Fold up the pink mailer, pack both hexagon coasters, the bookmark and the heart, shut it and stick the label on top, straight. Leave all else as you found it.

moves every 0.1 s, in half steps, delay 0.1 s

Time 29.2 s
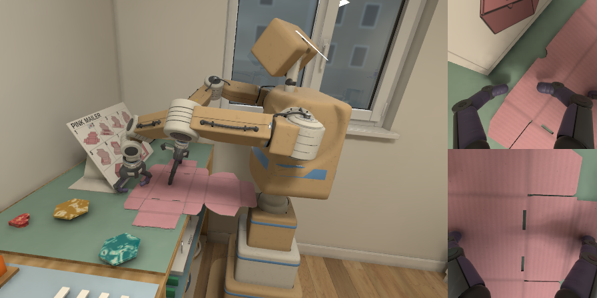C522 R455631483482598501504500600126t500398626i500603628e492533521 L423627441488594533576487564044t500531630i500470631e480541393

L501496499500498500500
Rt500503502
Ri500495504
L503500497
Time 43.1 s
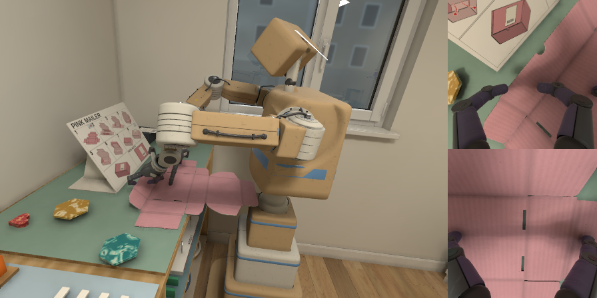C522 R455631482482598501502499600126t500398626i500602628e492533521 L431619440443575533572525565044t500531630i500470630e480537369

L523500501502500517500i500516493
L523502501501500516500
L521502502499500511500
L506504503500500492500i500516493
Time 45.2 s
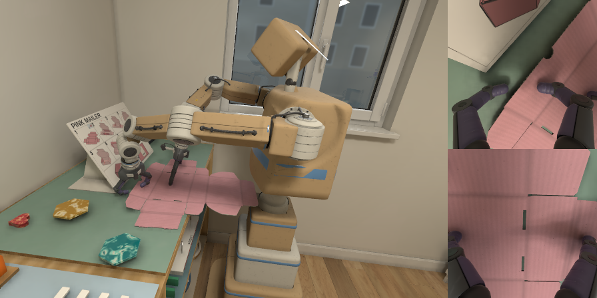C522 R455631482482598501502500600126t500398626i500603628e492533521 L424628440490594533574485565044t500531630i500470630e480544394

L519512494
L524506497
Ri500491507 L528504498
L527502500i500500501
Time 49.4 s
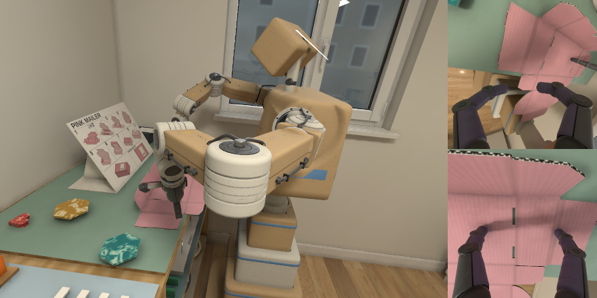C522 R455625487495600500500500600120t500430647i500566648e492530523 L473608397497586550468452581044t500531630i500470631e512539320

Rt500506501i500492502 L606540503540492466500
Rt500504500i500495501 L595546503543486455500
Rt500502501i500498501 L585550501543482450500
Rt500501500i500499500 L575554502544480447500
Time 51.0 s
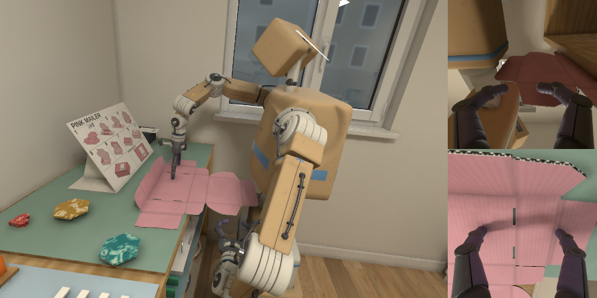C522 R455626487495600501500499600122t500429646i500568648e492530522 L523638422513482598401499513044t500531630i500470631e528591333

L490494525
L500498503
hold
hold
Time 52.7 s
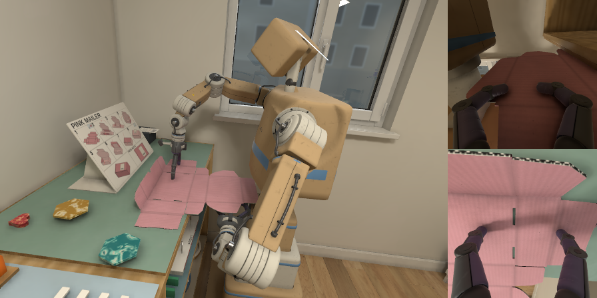C522 R455626487495600500500500600124t500429646i500569647e492530522 L521630439512483598401500512044t500531630i500470631e524592336

L545446505497498500500
L517438528493496501500
L484434545489494502500
L455434546483492502500
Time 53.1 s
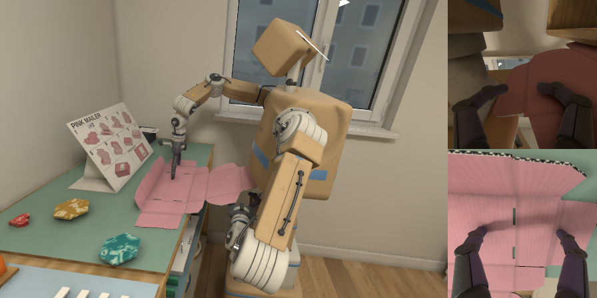C522 R455626487495600500500500600124t500429646i500569647e492530522 L529619442510487599400501510044t500531630i500470631e526587330

L437438538479490503500e464464493
L426456535476486503500e459468500
L419474536473482503500
L419492536473478500500
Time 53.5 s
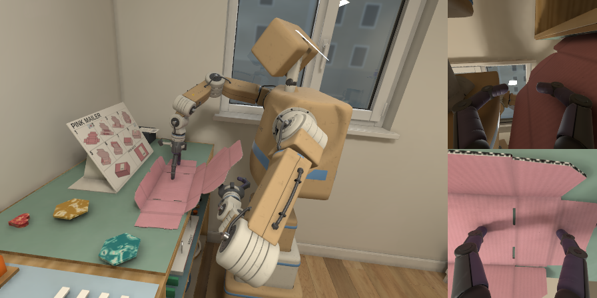C522 R455626487495600500500500600124t500429646i500569647e492530522 L518609449503499600400501503044t500530630i500470631e519581329

L421502532473476500500
L428512522473472497500
L436516513473470497500
L443518512475468496500t500501500
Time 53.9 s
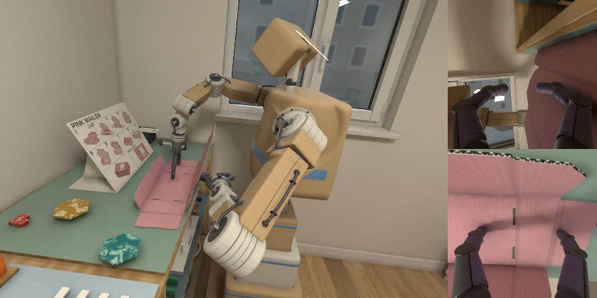C522 R455626487495600500500500600124t500429646i500569647e492530522 L499610454483520597401501483043t500530630i500470631e514581333

L450520516476468495500
L458520528478468493500
L464518538480468493500t500501500
L468514540485472495500
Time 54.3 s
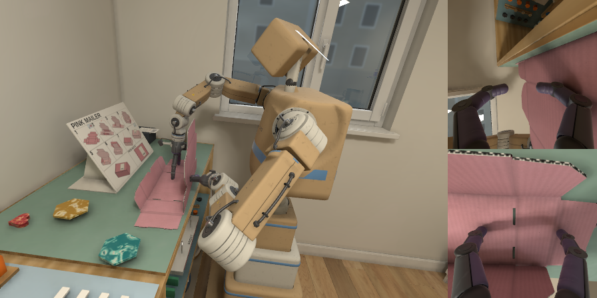C522 R455626487495600500500500600124t500429646i500569647e492530522 L489615458464535586408500461043t500530630i500470631e510585339

L470512535487474495500
L469510528490478495500t500502501e485522555
L468512524492480494500t500503501e485514549
L464512520493482495500e485506540
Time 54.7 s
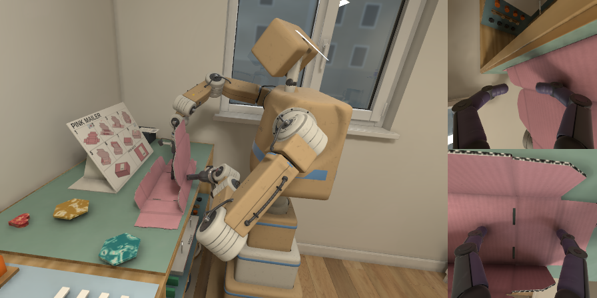C522 R455626487495600500500500600124t500429646i500569647e492530522 L483617463452543577415500447042t500529629i500470631e508592351

L465514515493486495500
L466514510493490495500t500504502
L471514507493492495500
L483510505t500503502
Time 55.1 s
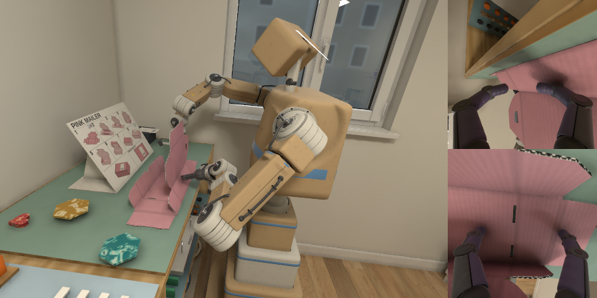C522 R455626487495600500501500600126t500426645i500572646e492530522 L476620465444549567423499436043t500530629i500470631e506594359

L490508504
Lt500503501
hold
L501504499503506497500t500507503i500495504
R507512502497498503500 L521496475506518500500t500513514i500484516
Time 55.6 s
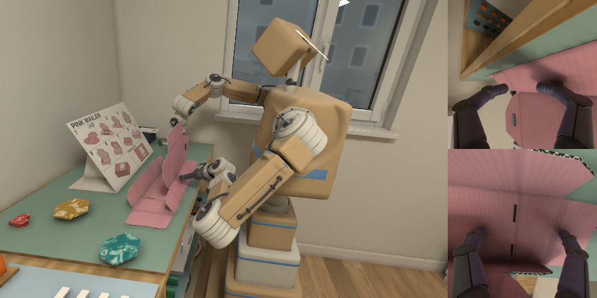C522 R455626487496600500501500600126t500426645i500573646e492531522 L475620466443550565424499435044t500530630i500470631e505593361

R507512505 L545490448507532502500t500534518i500477515
R507514507494500503500 L558490433507540502500t500544511i500466510
R507516507491500502500 L560496438506544500500t500544498i500475503
R505516509490498501500 L549510447501544499500t500532492i500481500
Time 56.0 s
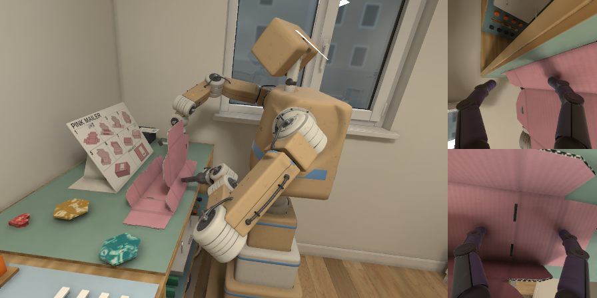C522 R455626487495600499501501600126t500427646i500573646e492530523 L482618458454547575414499448092t500554649i500445647e507588347

R504518510490498501500 L543520452497544497500t500519492
L545526445494544497500t500510495
R504518510 L547528433493542495500t500504498
L548526416489538497500t500500501
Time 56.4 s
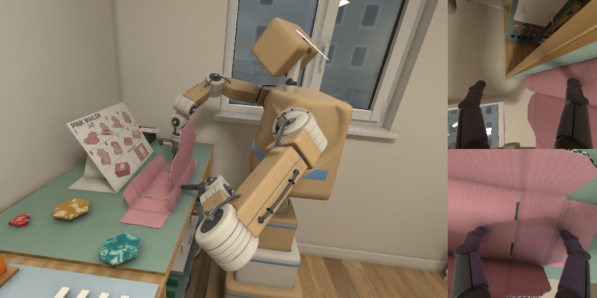C522 R455626488495600498500502600126t500428646i500576645e492530524 L493622446480548585403499478126t500586641i500426647e510577333

L544520403486530497500t500496502
L539512391483524496500t500491504
L528506388482516498500t500490504
L511498390479510498500
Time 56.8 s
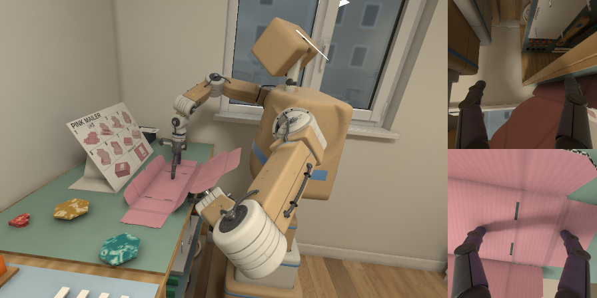C522 R455626488494600499500501600126t500427646i500575645e492530525 L501626428495555583400499495126t500582643i500426647e518565321

L495490396475506496500t500496501
L461478422463504495500
L424468450454500494500e444458519
L399464476445498496500e396464552
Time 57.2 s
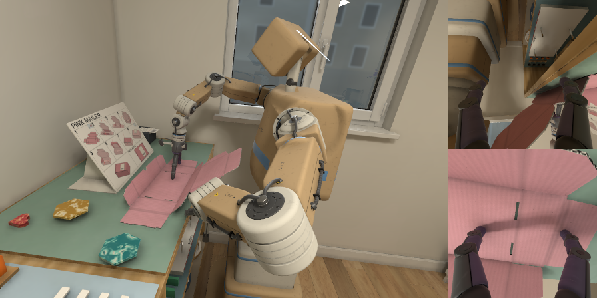C522 R455626488494600499500501600126t500427646i500575645e492530525 L497624407499572569400500499126t500574646i500426647e525554314

L392466488439496499500e372460582
R504518507489500499500 L393464495434490498500e362444613
L404462496434486498500e375424627
L442472496455488501500e428440587
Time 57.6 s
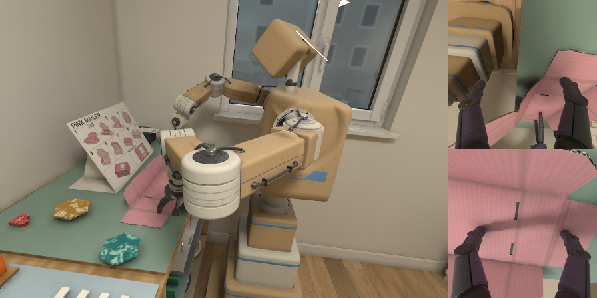C522 R455626488495600498501502600126t500428646i500576645e492531525 L475618403499594535400501493126t500574646i500426647e501545329

L479484498479494500500
R505518506 L502498496
hold
L496498504497502500500
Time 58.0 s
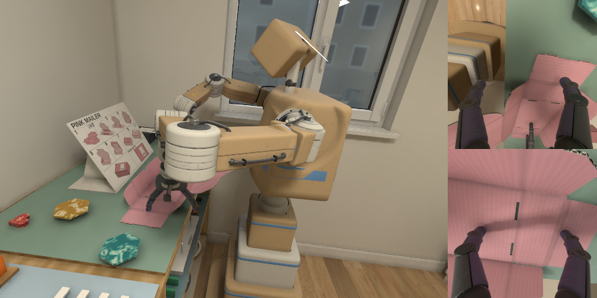C522 R455626488494600498500502600126t500428646i500576645e492531525 L469616402498598521401500489126t500574646i500426647e492538340

L469498520499510499500e483482529
L442500537500514500500e472480553
L446502544499502501500
L465506542499488501500
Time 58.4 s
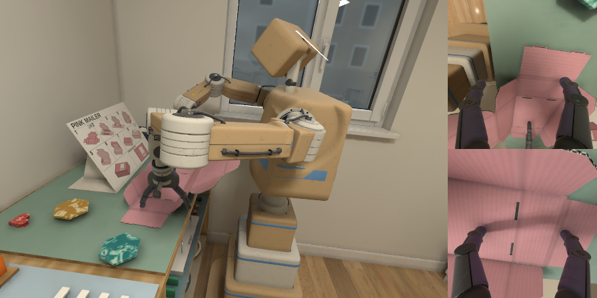C522 R455626488494600498500502600126t500428646i500576645e492530525 L463616405499598521400501495126t500574646i500426647e488535346

L470504530499486501500
L461500517
L451498512501498501500
L451498512i500503501
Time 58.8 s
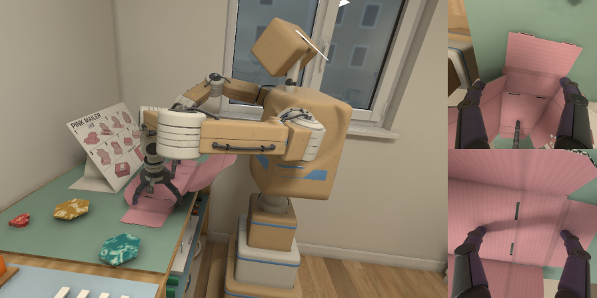C522 R455626488494600498500502600126t500428646i500576645e492530525 L454617411498598520401501489126t500574646i500423645e484535354

L454498515500494503500
L455498519499488501500i500504501
L458498525499486501500i500504502
L463498531500488503500
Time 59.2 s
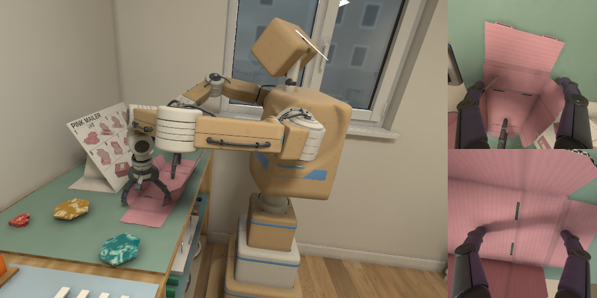C522 R455626488494600498501502600126t500428646i500576644e492530525 L444617414498598520401501484126t500574646i500425646e482535362

L476498539500502503500
L487498542500518503500
L496498531500518503500
hold
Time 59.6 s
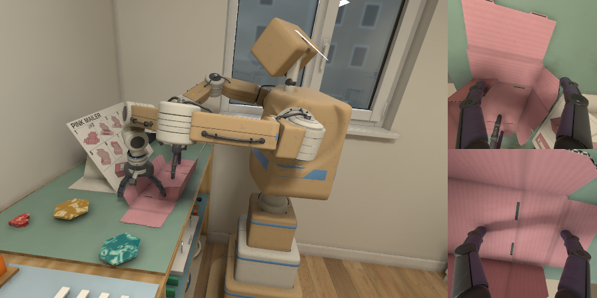C522 R455626488494600498501502600126t500428646i500576644e492530525 L439617420498598521401500487126t500574646i500427647e480535372

hold
L501496501500500500500
hold
Li500501500
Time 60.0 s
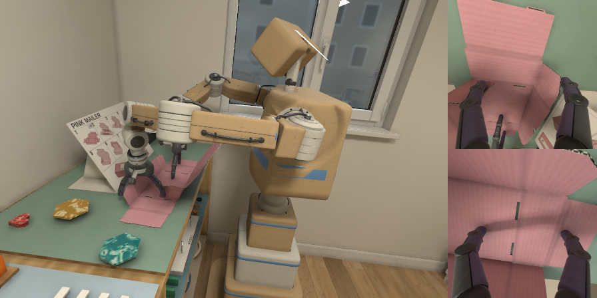C522 R455626488494600498500502600126t500428646i500576644e492530525 L439617421498598521400500491126t500574646i500427647e480535373

Lt500499500i500502500
L508500503500504500500t500487500i500511499
L520504504500510500500
L528506507500516500500t500493501i500504501
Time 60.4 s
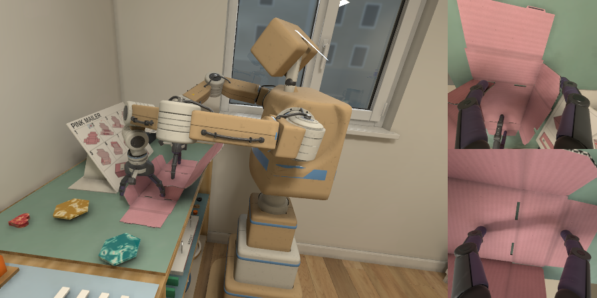C522 R455626488494600498500502600126t500428646i500576644e492530525 L439618421498598521400500493117t500567646i500433647e480535373

L531508507500518500500t500488504i500521505
L528510507499516499500t500474505i500543503
L524512505499512499500t500467502i500553497
L521512505500510500500t500475500i500540495
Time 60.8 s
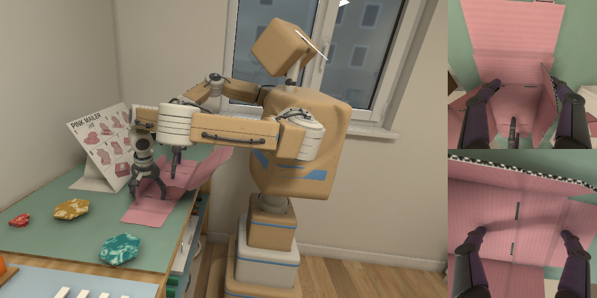C522 R455626488494600498500502600126t500428646i500576644e492530525 L444619422500598521400500503085t500554650i500453651e480536371

L518512505500508500500t500479493i500525487
L517514506500508500500t500490493i500501494
L516514512500506500500t500500496i500486500
L513512520500504500500t500525502i500460508
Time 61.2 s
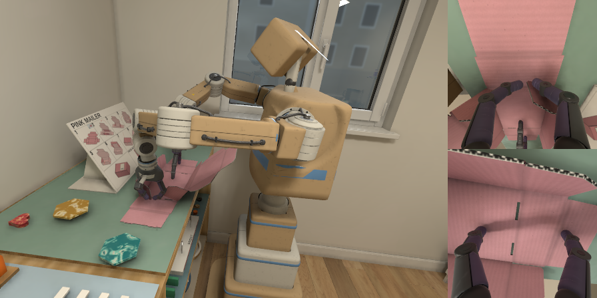C522 R455626488494600498500502600126t500428646i500577644e492530525 L448623423502598521401500510017t500525644i500491641e480538370

L510506532t500531503i500458506
L507502540t500525501i500467502
L507500543i500483499
L506500546
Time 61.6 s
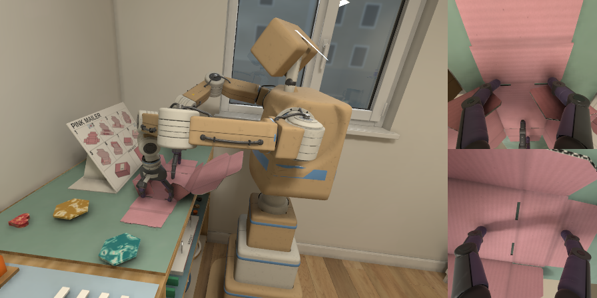C522 R455626488494600498500502600126t500428646i500577644e492530525 L449625428502598520401500511084t500553647i500452649e479539374

Rt500503501i500489504 L508498547i500495499
Rt500513503i500475507 L508496550t500503500
Rt500524505i500458508 L508498547i500496499
Rt500534505i500443506 L507498534t500504499i500495499
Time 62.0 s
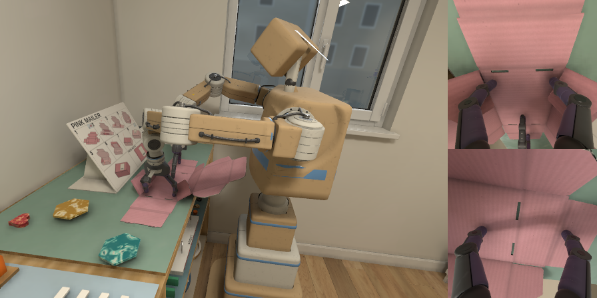C522 R455626488495600498500503600126t500429646i500577644e492530526 L450625438503598520401500511094t500557647i500446648e479540382

Rt500533504i500442505 L504498516
Rt500520503i500456506
Rt500505501i500473505 Lt500502500
Rt500496500i500483504 Li500497500
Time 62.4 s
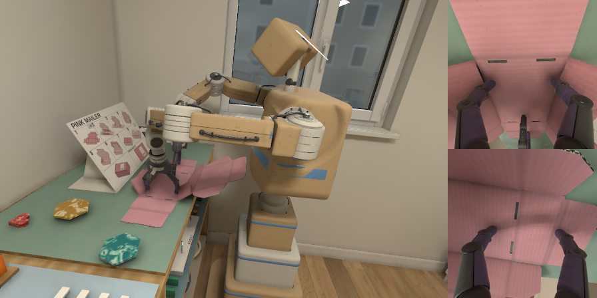C522 R455625489494600497501503600105t500446650i500567648e492530527 L451625441502598520401500511098t500559646i500444647e479540386

Rt500492499i500489503
Rt500489498i500493502 Li500497500
Rt500488498i500496502 L501498499
Rt500492498i500496502 L501498499
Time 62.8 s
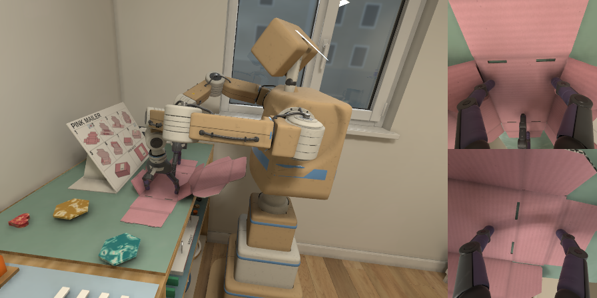C522 R455625489495600497501503600112t500440650i500569647e492530526 L451625441502598521401500511100t500559647i500443647e479540386

Rt500494498i500497501
Rt500495498i500497501
Rt500496499i500497502
R505516506t500496499i500498502 L502498493t500485497i500520493
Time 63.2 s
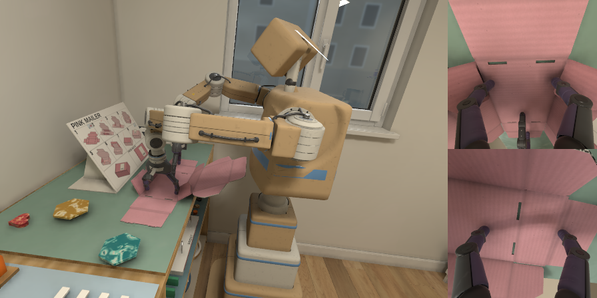C522 R455626488495600498500502600123t500432647i500572646e492530525 L450625441502598521401500511101t500559647i500442647e479540385

R505500506t500488495i500507498 L498496462t500461481i500546475
R504484507t500476486i500522489 L492494429t500455472i500553466
R501484504491502502500t500471481i500530483 L491492410500502500500t500466473i500540468
R496490501496504504500t500479484i500524485 L493492409500506503500t500506499i500486503
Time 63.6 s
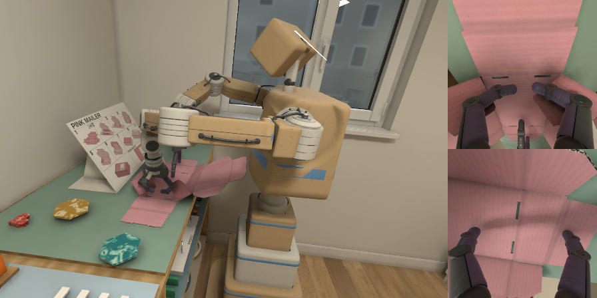C522 R455624489495600496500504600126t500414638i500584641e492529526 L449625431502598521401500511009t500517625i500491622e479540378

R496500498500504503500 L495490423500518506500t500517509i500476513e507480445
L499492457498518504500i500475512e504486478
R501500501t500499499 Lt500507502i500488504e500494500
Ri500500499
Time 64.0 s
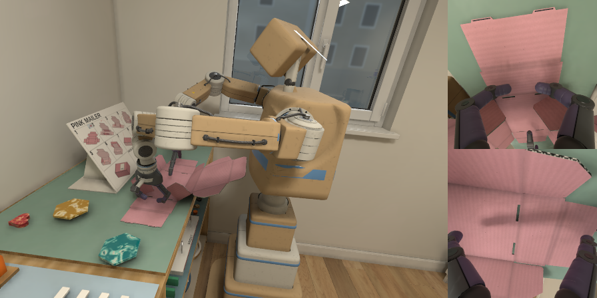C522 R454624489493600496502504600126t500399627i500602629e493529527 L448623419501598520402497520037t500528630i500475629e481537366

L503498503500500500500
hold
hold
R501498501501500501500 L503494492500506503500
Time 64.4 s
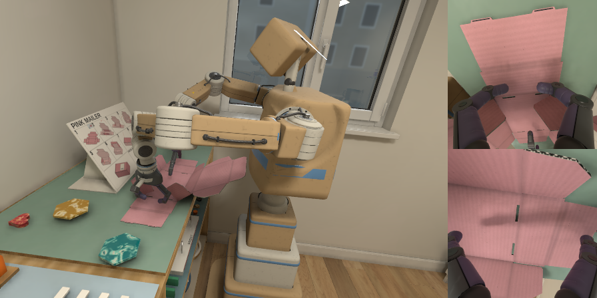C522 R454624489493600496502504600126t500399626i500601629e493529527 L448623419502598520402497521044t500531630i500470631e481537366

R499498501 L501492480501516504500
R497500500503502503500 L499488463501534510500
R496502501504504504500 L498486450501550516500
R494504503504504504500 L495486447501560518500
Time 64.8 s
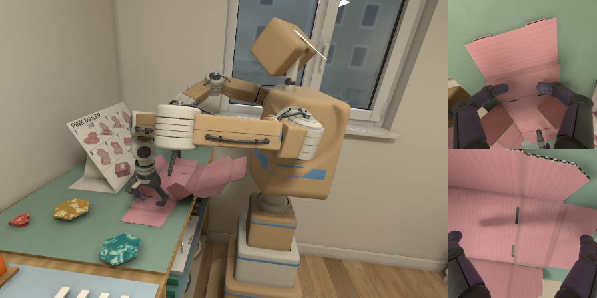C522 R453625489492600497503504600126t500399626i500601629e492529527 L448622415501598520405494532044t500531630i500470631e482535362

R494502503501504504500 L496490455499564517500
R493504504501504504500 L497494464498566518500
R493504504504504504500 L500500473496564517500
R493502501504504504500 L500502479495564515500
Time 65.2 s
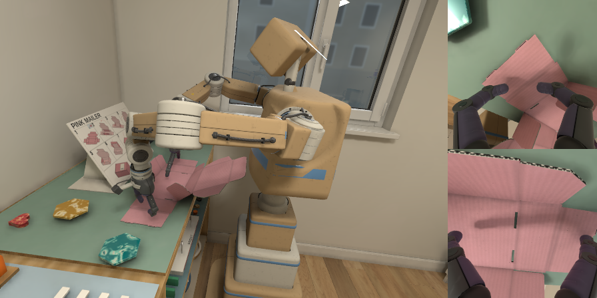C522 R451626489489599499506501600126t500399626i500601629e492530525 L447621405497598521434482573044t500531630i500470631e485532355

R493502501 L501506480495564515500
R494502503503502503500 L501506483495564515500
R494504503504504504500 L502508485495564515500
R494502503504504504500 L501508486495564515500
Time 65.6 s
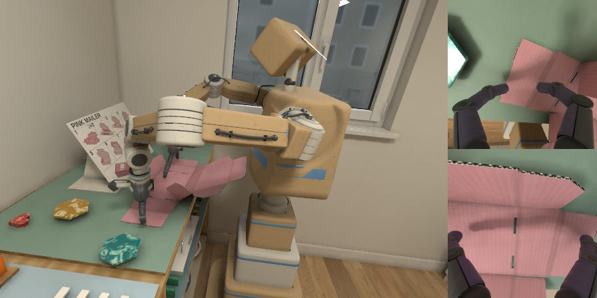C522 R449627489487599502508499600126t500399626i500601629e492531523 L446622400495598519475481595044t500531630i500470631e486530353

R494504503504504504500 L501508486495564515500
R493504504504504504500 L502504490497544511500
R493504504503504506500 L503500497500518506500
R497508503
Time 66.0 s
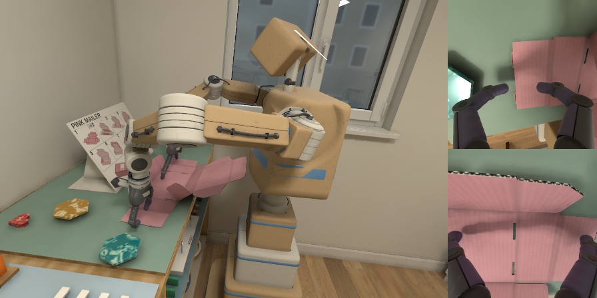C522 R447628490484599505511497599126t500399626i500601629e492532521 L446624398494598518512483598044t500531630i500470631e486529352

R501512501 L501496501500500500500
R501514501
R501516501
R503518503
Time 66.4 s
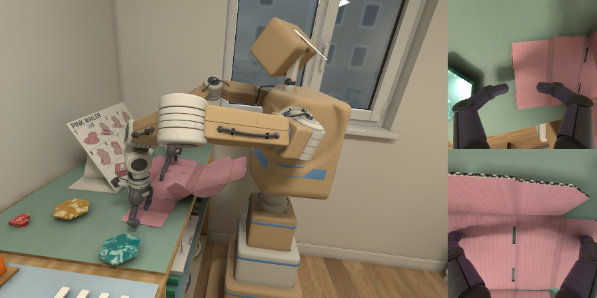C522 R446630490483598505512497599126t500398626i500601629e492534520 L446624398494598519513482598044t500531630i500470631e486529352

R504522502
R504522502i500501499
hold
hold
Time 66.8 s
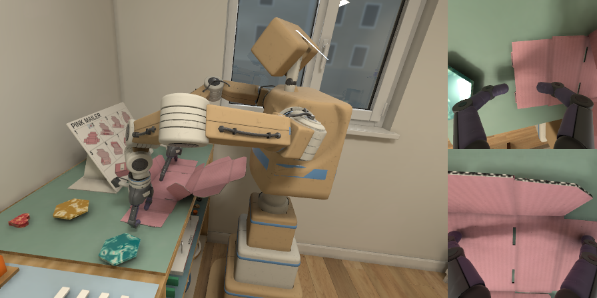C522 R446631490482598503511499599126t500398626i500602628e491535522 L446624398493598519513482598044t500531630i500470631e486529352

L501498501
hold
L501506504
L500516508
L499524511e492510515
L501524513
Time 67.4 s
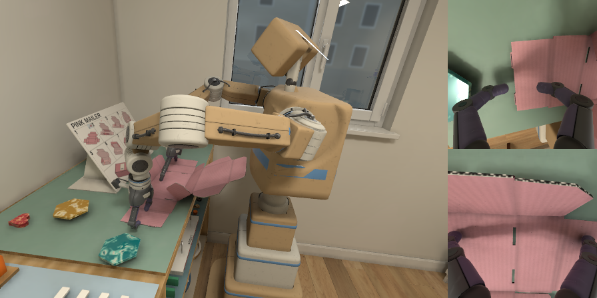C522 R446631490482598502511500599126t500398626i500603628e491535522 L446626398494598518513482598044t500531630i500470631e486531353

L503516519
L504504526
L506502527
L505502520
